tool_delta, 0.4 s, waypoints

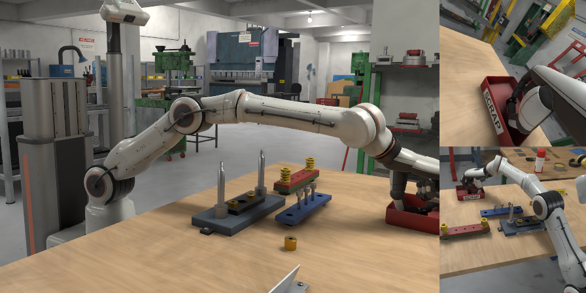R 493 326 876, 23 97 2, 97 -23 11, 6, tips 25 47 154, 25 85 156, 9 64 89, -15 61 79, -31 60 72. Base. Camera 1202, 0 19 98, 100 -1 0

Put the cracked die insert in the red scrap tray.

R500500500501500501502t500498500i500501500m500499501r500500500l501500500 B500500500
